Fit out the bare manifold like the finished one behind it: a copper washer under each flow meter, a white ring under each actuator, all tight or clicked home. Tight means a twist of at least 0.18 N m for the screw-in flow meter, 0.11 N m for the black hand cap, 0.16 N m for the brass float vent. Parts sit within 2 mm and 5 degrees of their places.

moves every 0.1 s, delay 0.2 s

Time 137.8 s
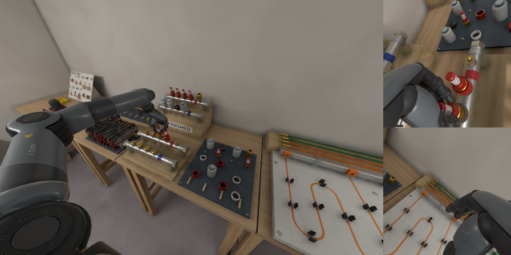C535 R620543277500600500538500593096t517487622i529606623m506607625r482607621e598521169 L455610398482598494407481468018t517473624i525437625m506439624r486457557e408549315 E522536

L499500500500454500500t500503500i500496500m500496500
L499500499500450500500
L499500500500449500500t500501500i500496500m500497501r500501502
L498500501500448500500t500499500m500497501r500501505e500495499
L498500502500447500500r500501505
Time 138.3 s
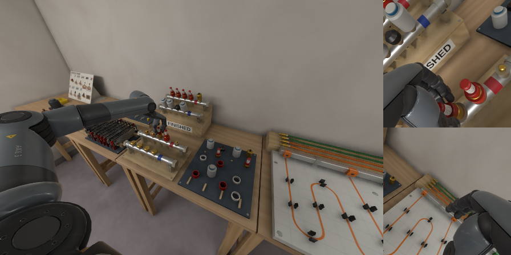C535 R620542277500600500538500593096t517487622i529606623m506607625r482607621e598520169 L455610398490598482451480415026t517476624i525433625m506435624r486457557e403545309 E522536

L497500501500446500500r500501506
L498501500500446501500r500501505
L498500499500446501500r500501504
L499500499500446501500
L500500498500446500500e523507518
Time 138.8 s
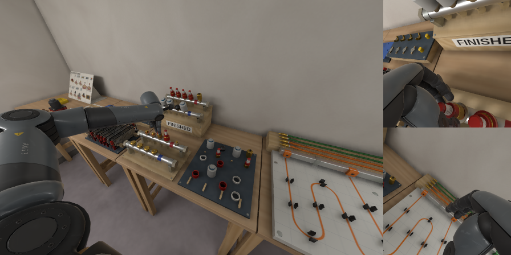C535 R620542277500600500538500593096t517487622i529606623m506607625r482607621e598520169 L454610399510598482546480414028t517475624i526431625m506432625r487459564e406546312 E522536

L500500498500446500500
L500500498499447501500
L501501497499446500500e528507516
L501500497499454500500
L501500498499467501500
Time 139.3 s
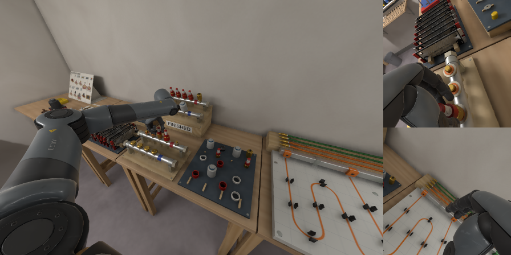C535 R620543277500600500538500593096t517487622i529606623m506607625r482607621e598520169 L454610398520598500598480494028t517475624i526431625m506432625r487460566e418551322 E522536

L501500499500480500500
L500500499500492500500
Li500501500
hold
Lt500499500i500502500m500501500
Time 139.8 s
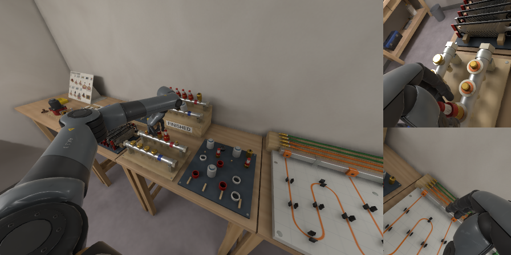C535 R620543277500600500538500593096t517487622i529606623m506607625r482607621e598520169 L454610398517598510586480546028t517475624i526431625m506432625r487460566e426553326 E522536

Lt500495500i499507500m500505500
Lt500495500
L500500500t500495500i499507500m500506500
Lt500501500i500502499m500506500
L500500500500508499500m500506500
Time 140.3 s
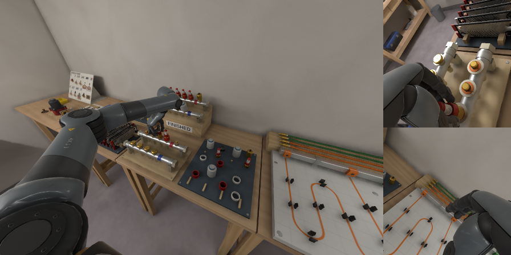C535 R620543277500600500538500593096t517487622i529606623m506607625r482607621e598520169 L454610398517598509587480546020t517472624i525436626m506436625r487460566e426553326 E522536

L500500501500522499500t501493498i499506498m500502498
L500500502500536500500t501486497i499510498m500505497r500500498
L500500503500547500500t501481495i499512497m500507496r500500497
L500500503500552500500t501486496i499510497m500507497e475489485
L501501503500553499500t502485496i499510497r500500497
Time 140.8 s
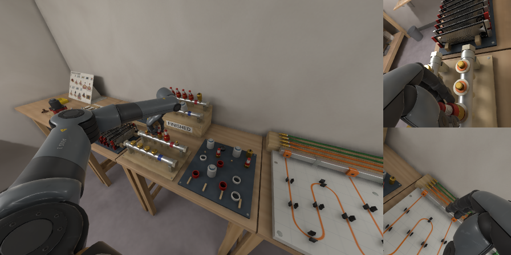C535 R620543277500600500538500593096t517487622i529606623m506607625r482607621e598520169 L454610398520598501598480508018t517472624i525438625m506438625r487460565e422552324 E522536

L501501502500554499500t502483495m500508496r500500497
L502500502500554499500t503481494i499511496m500509496
L502501501500553499500t503480494i499512496r500500497
L502501501500553499500
L502500500499553499500r500499497e489492489
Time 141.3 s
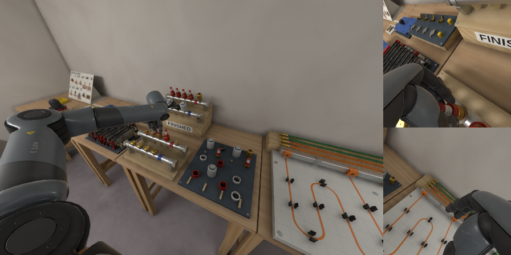C535 R620542277500600500538500593096t517487622i529606623m506607625r482607621e598521169 L454610399511598484557480420017t516472624i525439625m506438625r487460561e408547315 E522536

L503500499499554500500
L503500498500553499500
L503500498500552499500m500507497r500499499
L502500498499551500500
L502500499499552500500
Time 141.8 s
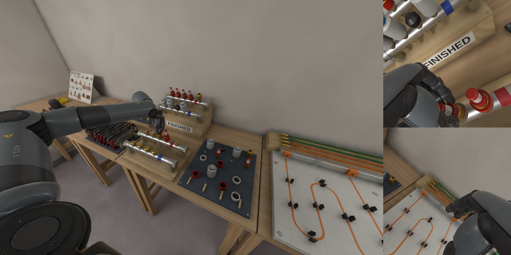C535 R620543277500600500538500593096t517487622i529606623m506607625r482607621e598520169 L455611398492598482463480409016t517472624i525439625m506439624r487459558e403545309 E522536

L501500499500546500500
L500500500500536500500e513505511
L500500500500523500500
L500500501500511500500
Lm500505498r500499499
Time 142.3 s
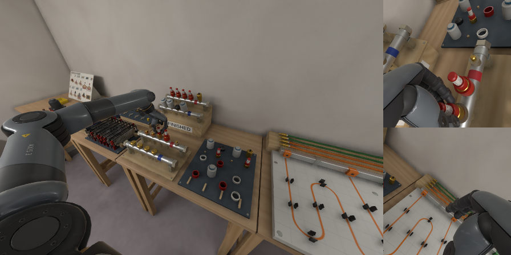C535 R620542277500600500538500593096t517487622i529606623m506607625r482607621e598520169 L455610398482598493408480465016t517472624i525439625m506440624r487458557e407548314 E522536

hold
hold
L499500501500498501500t501489497i499507498m500503499
L499500501500495501500t500499500i500501500m500501500
L499500502500485501500t500501500i500499500m500499500r500501501
L499500502499472501500t500501500i500498500m500498500
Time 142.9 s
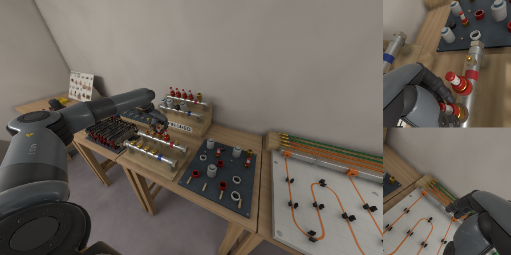C535 R620542277500600500538500593096t517487622i529606623m506607625r482607621e598521169 L455610398482598494407481469016t517472624i525438625m506440624r486457556e408549315 E522536

L498500501499460501500t500501500i500498500m500497500
L498500500500453501500t500502500i500498500m500497500
L499500499501450501500t500504499i501493499m500494500r500501503
L499500500501449500500t500502499i501495499r500501505
L498500501500447500500t500499500r500502506
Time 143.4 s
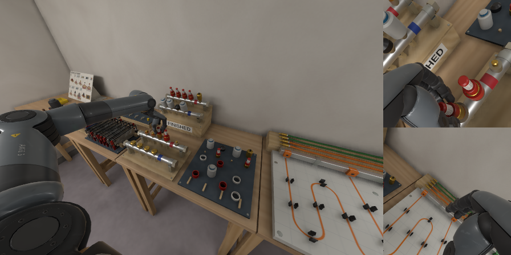C535 R620542277500600500538500593096t517487622i529606623m506607625r482607621e598520169 L455610399487598483439479423022t517475624i525435625m506437624r487458557e404545310 E522536

L497501501500447500500i500499500r500501506e505499505
L498501501500446500500i500501500m500499500
L499500500500446500500r500500503
L499500499500446501500
L499499498500446501500
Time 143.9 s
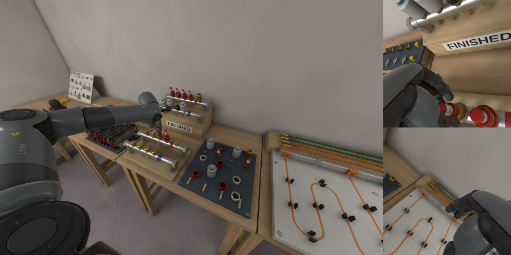C535 R620543277500600500538500593096t517487622i529606623m506607625r482607621e598520169 L454611399507598480531479407028t517476624i526431625m506432624r487460565e405545311 E522536

L499500498500446501500e523505517
L500500498500447500500
L501499498499446500500
L501500497499446500500
L501501497499457501500
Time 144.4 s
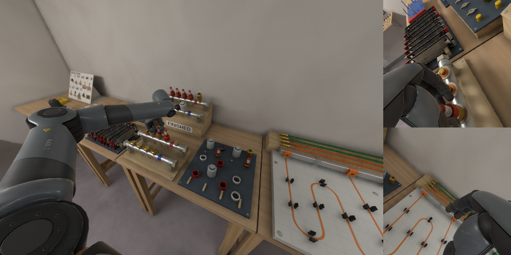C535 R620542277500600500538500593096t517487622i529606623m506607625r482607621e598520169 L454610399520598497595479478027t517475624i525432624m506432624r487460566e416549320 E522536

L501500498499470501500
L501500499500483500500
hold
hold
hold
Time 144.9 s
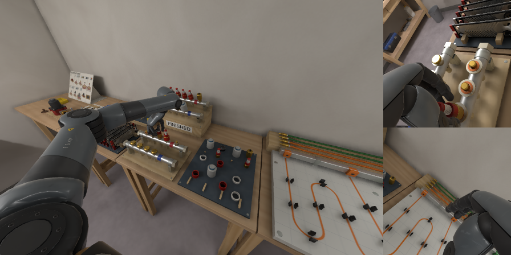C535 R620542277500600500538500593096t517487622i529606623m506607625r482607621e598520169 L454610398518598510587480545027t517475624i525432624m506432624r487460566e425553325 E522536

Lt500497499i500501500m500501500
Lt500494499i500504500m500504500
Lt500495500i500504500
Li500505500m500504500
Lt500502500i500505500m500504500
L499500500499502500500i500499500m500504500
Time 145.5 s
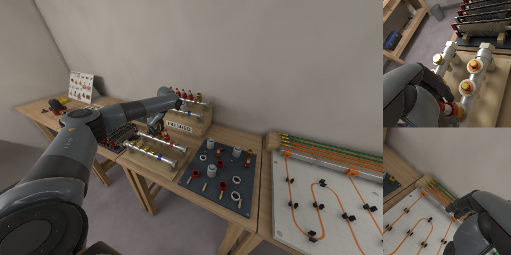C535 R620542277500600500538500593096t517487622i529606623m506607625r482607621e598520169 L454610398518598510587480546021t517472623i525435625m506435624r487460566e426553326 E522536

L499500500499514500500t500496499i500502499m500501500e494495497
L500500501500527500500t501487498i500504499m500502499r500499498
L499500502501540499500t501485496i499507498m500504497r500500497
L499501502500549499500t501487497m500505498
L499501502500553500500t501486496i499507498m500506498r500500497e474492484
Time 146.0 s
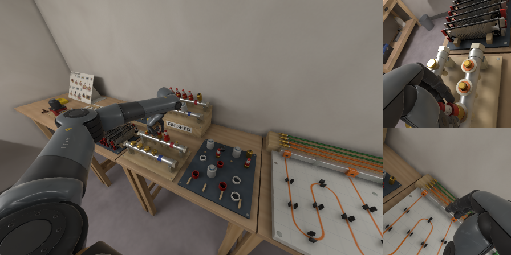C535 R620543277500600500538500593096t517487622i529606623m506607625r482607621e598520169 L454611398519598505594480527018t517472624i525436624m506437624r487460566e423552324 E522536

L499500502500554500500t501484496i499508498m500506498r500500497
L500501502500553499500t501482494m500507497r500500497
L500501502500553499500r500500497
L500501502500554499500e481489482
L500501501500554499500i499508497r500499497
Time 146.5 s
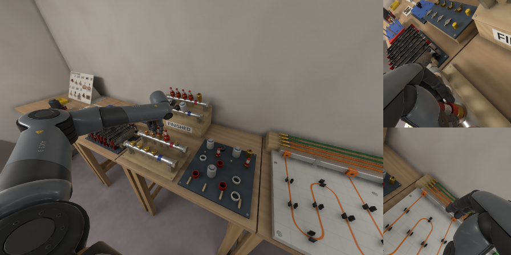C535 R620543277500600500538500593096t517487622i529606623m506607625r482607621e598520169 L454611398515598486574480436016t517471624i525438624m506438624r487460561e410548316 E522536

L501500501500554499500
L501501500500553499500
L501500500500552499500r500499499
L501500500499551499500
L501500500499551499500
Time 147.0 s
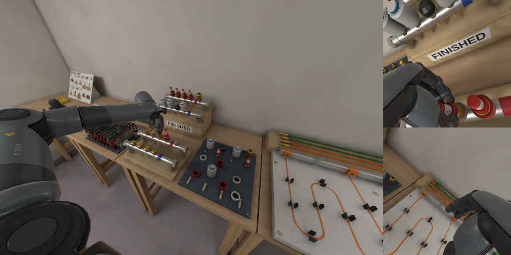C535 R620542277500600500538500593096t517487622i529606623m506607625r482607621e598521169 L455610398496598480483480404016t517470623i525437624m506438624r487459557e403544309 E522536

L501500501500551499500
L501500501500542499500
L500500501499530499500e513505512
L500500502499517500500
hold
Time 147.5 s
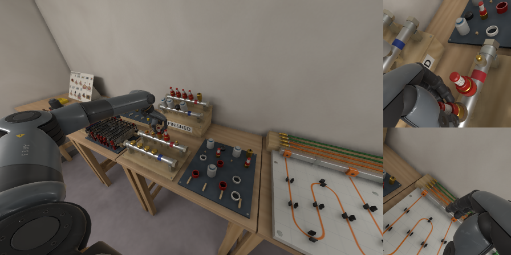C535 R620542277500600500538500593096t517487622i529606623m506607625r482607621e598521169 L455610398482598492413480455016t518470623i525437624m506438624r487458557e406548313 E522536

L500500502500501500500
hold
hold
L500501501500500500500
Lt499483495m500506498r500499499
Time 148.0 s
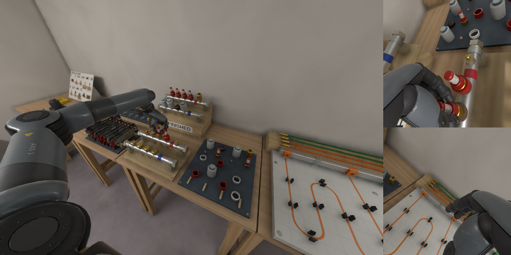C535 R620542277500600500538500593096t517487622i529606623m506607625r482607621e598521169 L455611398481598495407480470016t518470623i525437624m506438624r487458557e408548315 E522536

hold
hold
hold
L500500502499498500500t500492498i500504499m500503499
L500500503499494500500t501500500i500499500m500499500
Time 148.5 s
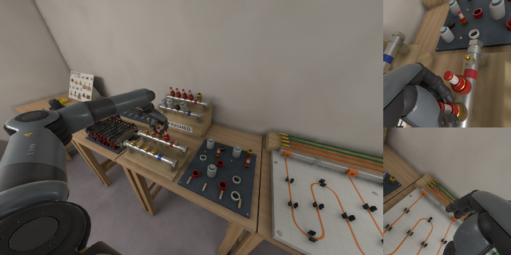C535 R620542277500600500538500593096t517487622i529606623m506607625r482607621e598521169 L455611398481598495406480471016t517470623i525437624m506438624r486457556e408548315 E522536

L500500503499484500500t500501500
L500500503499472500500t500501500i500498500m500498500
L500500502499460500500t500501500i500498500m500497500
L500500500500452500500t500502500i500497500m500497500
L500500499501450500500i500498500
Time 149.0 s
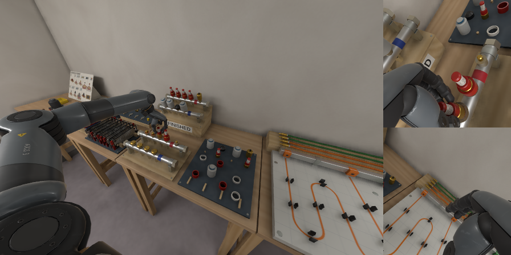C535 R620542277500600500538500593096t517487622i529606623m506607625r482607621e598520169 L455611399483598488421479443021t517473624i525435624m506436624r486457556e406547313 E522536

L499499500501449500500
L498500501500448500500m500498500r500501504
L497501501500446500500i500499500m500498501r500501505e506499506
L498501501500446500500r500500506
L499500500500446500500r500501506
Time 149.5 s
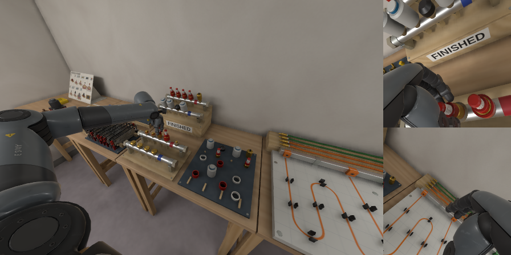C535 R620542277500600500538500593096t517487622i529606623m506607625r482607621e598521169 L454611398500598479502479402025t517475624i525433624m506433624r487458558e403545309 E522536

L499500499500446501500
L499500498500446501500r500502503
L499500498500446500500r500501502e524504518
L500500498499445500500
L500499498499446501500
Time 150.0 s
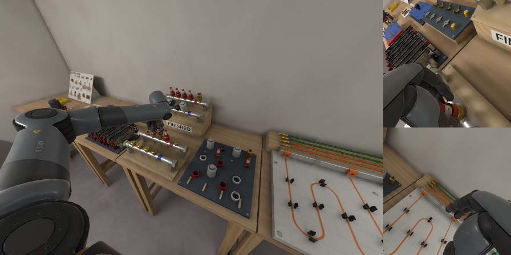C535 R620542277500600500538500593096t517487622i529606623m506607625r482607621e598520169 L454611398518598490584480450027t517475624i525432624m506432625r487460565e410547316 E522536

L501500497499447501500
L501500498499457500500
L501500498499469500500
L500500499500483500500
hold
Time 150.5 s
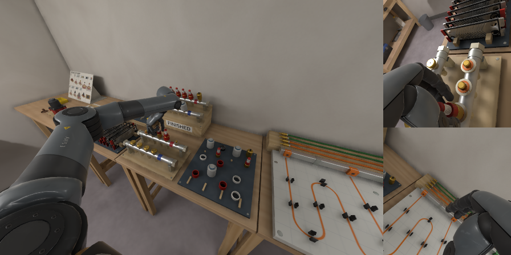C535 R620542277500600500538500593096t517487622i529606623m506607625r482607621e598521169 L454610398519598507591480537027t517475624i525432624m506432625r487460566e424550325 E522536

hold
Lt500498500m500502500
L501500500t500495500i500504500m500505500
Lt500495500m500505500
Lt500495500i500504500m500505500
Lt499500500i500504500
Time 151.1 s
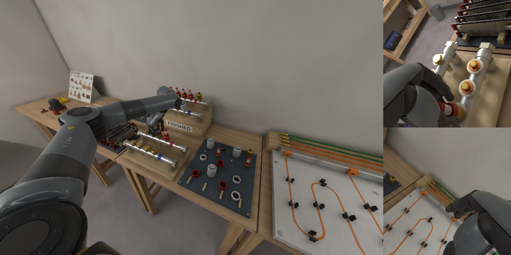C535 R620542277500600500538500593096t517487622i529606623m506607625r482607621e598521169 L454610398518598509587480546023t517473624i525433624m506434625r487460566e426551326 E522536

L500500500500502500500t500494498i500502499m500503498
L500500500500514500500t501487496i500504499m500506497r500500497
L499500501500527500500t502480494i499507498m500509496e487493494
L499500501500540500500t501482494r500500497
L499500502500549500500i499508498m500510496r500500497
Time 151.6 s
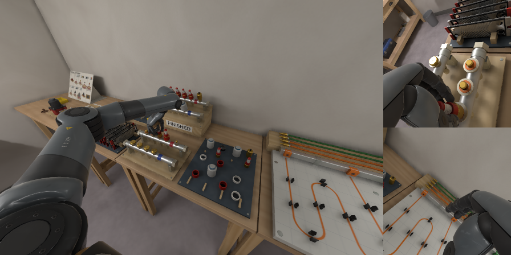C536 R620542277500600500538500593096t517487622i529606623m506607625r482607621e598521169 L454610398519598506593480532018t517470623i525436624m506436625r487460565e425551325 E522536

L499500502500553499500r500500497
L499500502500554499500r500500497
L500500502500553499500e476490482
L500500502500553499500r500499497
L501500502500553499500
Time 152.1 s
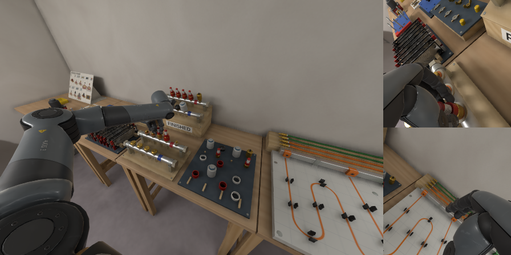C535 R620543277500600500538500593096t517487622i529606623m506607625r482607621e598520169 L454611398516598488580480443017t517470623i525437624m506436625r487460560e412548318 E522536

L501500501500553499500
L501500501500554499500t502482495r500499499
L502500500499554499500
L502500500499552499500e499496498
L502500500499552499500
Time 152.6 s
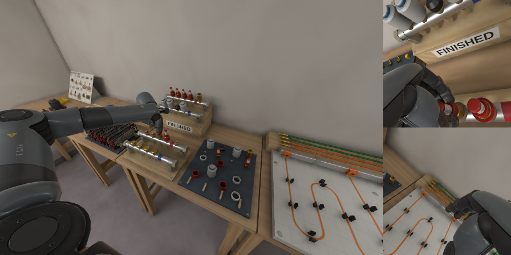C535 R620542277500600500538500593096t517487622i529606623m506607625r482607621e598521169 L455611398497598480493480402017t517470623i525437624m506436625r487458557e403545310 E522536

L502500500500551499500
L502500500500551499500
L501500500499542499500
L501500501499530500500
L501500501499518500500
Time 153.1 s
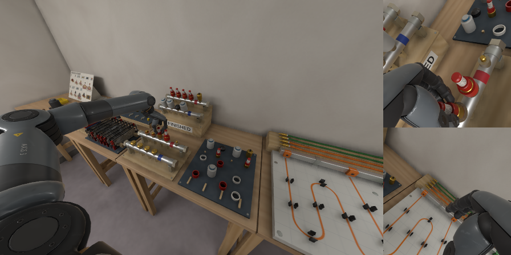C535 R620542277500600500538500593096t517487622i529606623m506607625r482607621e598521169 L455611398483598491416480450017t518470624i525437624m506437625r487458557e405546312 E522536

hold
hold
L500500500500500500500
hold
hold
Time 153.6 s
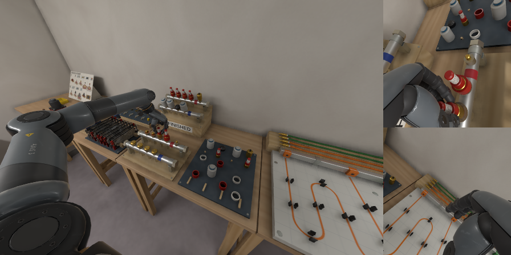C535 R620542277500600500538500593096t517487622i529606623m506607625r482607621e598521169 L455611398481598494407480470017t518470624i525437624m506437625r487458557e409549315 E522536

hold
L500500500500500500500
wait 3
Lt500482494r500499499
Lt500490497i500504499m500505498
L501500502499498501500t500499500i500501500m500501500r500501500
L501500502499491501500t500501500i500499500m500499500r500501501
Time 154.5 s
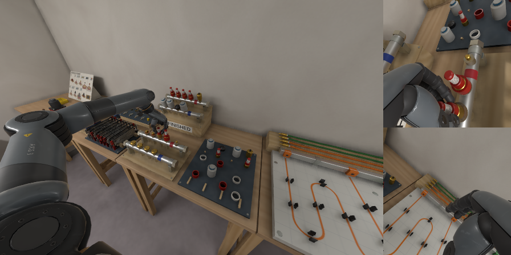C535 R620542277500600500538500593096t517487622i529606623m506607625r482607621e598521169 L455611398482598495407481470017t518470624i525437624m506437625r486457557e408548315 E522536

L500500502500480501500t500501500i500498500m500498500
L500500501500468500500t500501500i500497500m500496500
L499500500500457500500t500502500i500497500m500496500
L499500499500451500500t501502500m500496500
L499499499500449500500
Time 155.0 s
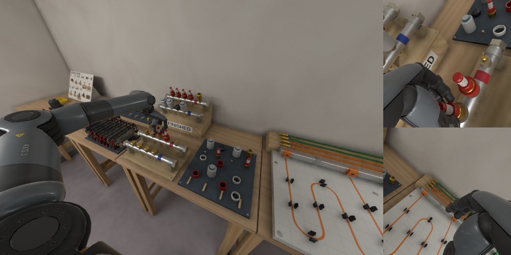C535 R620542277500600500538500593096t517487622i529606623m506607625r482607621e598520169 L455611398484598487425480438023t517474624i525434625m506434625r487458557e406547312 E522536

L498500500500449500500t500501500i500499500r500501504
L498501501500448500500r500502506e503499503
L498501501501446501500i500499500r500502506
L498499501501446501500t499500500r500500505
L498500499500446500500
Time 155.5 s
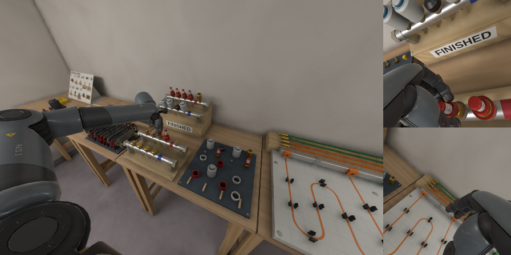C535 R620542277500600500538500593096t517487622i529606623m506607625r482607621e598521169 L454611398502598479510479403027t518475624i525432625m506431625r487460562e403544309 E522536

L499499499500446500500r500500502e519506517
L500500498500446500500
L500500498500446501500r500500501
L501500498499446501500e528506518
L501500498499446500500
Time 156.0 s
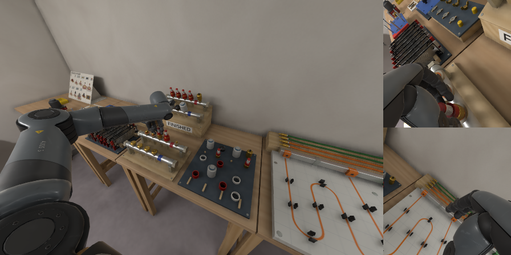C535 R620543277500600500538500593096t517487622i529606623m506607625r482607621e598520169 L454611398518598492588480457028t517476624i525431625m506431625r487460566e411548317 E522536

L501500498499450500500
L501500498499461500500
L501500498500475500500
L500500499500488500500
hold
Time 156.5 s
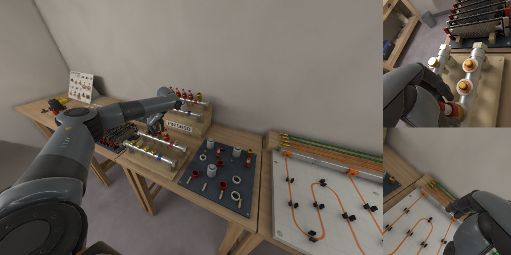C535 R620542277500600500538500593096t517487622i529606623m506607625r482607621e598520169 L454610398518598508589480540028t517476624i525431625m506431625r487460567e424551325 E522536

hold
Lt500497500i500501500m500502500
Lt500493500i500505500m500505500
Lm500505500
L500500500500502500500t500497500i500505500m500505500
L500500500500513500500t500500499i500505500m500505500
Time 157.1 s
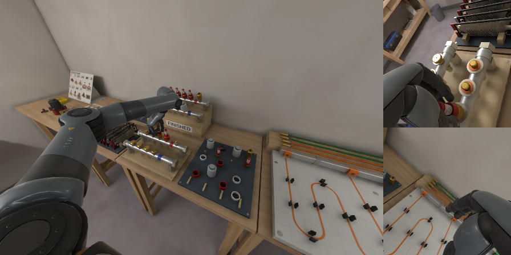C535 R620542277500600500538500593096t517487622i529606623m506607625r482607621e598521169 L454610398518598509587480546021t517472624i525434625m506434625r487460567e426552326 E522536

L499500500500527500500t500496499i500501500m500501500
L499500501500540500500t501489497i500504498m500503498r500500499e480493490
L499500502500549500500t501481495i500506497m500505497r500500497
L499500502500554499500t502478493i499509497m500508496
L500500502500554499500t502479494r500500497e474490482
